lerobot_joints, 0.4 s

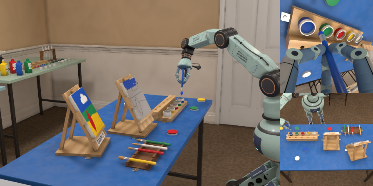R joints 53 46 55 32 93 -129, 411 -391 154, 14 49 -86, 29 81 51, 8, tips 0 -10 146, 12 6 146, -10 6 146. Torso joints 177. Base. Camera 427 1634 608, 12 -96 -25, -99 -12 -1
{"j1.pos": 53.3, "j2.pos": 45.8, "j3.pos": 55.4, "j4.pos": 32.2, "j5.pos": 93.0, "j6.pos": -129.2, "grip.pos": 6, "thumb_x.pos": 0.0, "thumb_y.pos": -10.4, "thumb_z.pos": 145.6, "index_x.pos": 11.7, "index_y.pos": 6.4, "index_z.pos": 145.8, "middle_x.pos": -10.5, "middle_y.pos": 6.0, "middle_z.pos": 145.7, "t1.pos": 176.7, "forward.pos": 0.0, "left.pos": 0.0, "turn_left.pos": 0.0}

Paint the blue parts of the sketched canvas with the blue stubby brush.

{"j1.pos": 51.8, "j2.pos": 44.4, "j3.pos": 57.6, "j4.pos": 29.1, "j5.pos": 88.2, "j6.pos": -128.4, "grip.pos": 0, "thumb_x.pos": 0.0, "thumb_y.pos": -11.4, "thumb_z.pos": 145.6, "index_x.pos": 6.7, "index_y.pos": 6.5, "index_z.pos": 143.8, "middle_x.pos": -5.5, "middle_y.pos": 6.0, "middle_z.pos": 143.7, "t1.pos": 176.7, "forward.pos": -0.2, "left.pos": 0.0, "turn_left.pos": 0.0}
